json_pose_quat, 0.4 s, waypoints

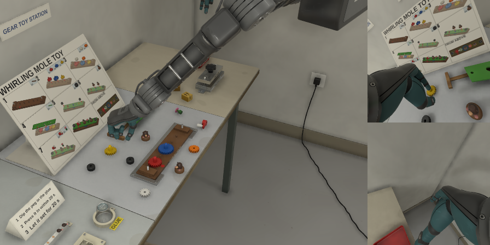R 560 25 200, -1 32 -95, 74 -64 -22, 72, tips 15 -12 123, 16 105 124, 6 44 75, -10 40 66. L 290 765 61, 8 -2 -100, -82 -58 -5, 9, tips 15 -30 124, 15 -64 125, 6 -43 74, -10 -40 66. Base. Camera -514 1403 862, 52 -61 -59, -75 -66 1
{"right": {"position": [0.560, 0.025, 0.200], "rotation": [0.151, -0.903, -0.397, -0.060], "gripper": 0.072, "thumb": [0.015, -0.012, 0.123], "index": [0.016, 0.105, 0.124], "middle": [0.006, 0.044, 0.075], "ring": [-0.010, 0.040, 0.066]}, "left": {"position": [0.290, 0.765, 0.061], "rotation": [0.009, -0.887, 0.461, -0.038], "gripper": 0.009, "thumb": [0.015, -0.030, 0.124], "index": [0.015, -0.064, 0.125], "middle": [0.006, -0.043, 0.074], "ring": [-0.010, -0.040, 0.066]}, "base": [0.000, 0.000, 0.000]}

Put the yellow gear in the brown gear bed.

{"right": {"index": [0.016, 0.106, 0.124]}, "left": {"position": [0.323, 0.793, 0.056], "rotation": [0.000, -0.795, 0.607, 0.001], "gripper": 0.010, "index": [0.016, -0.064, 0.125]}}
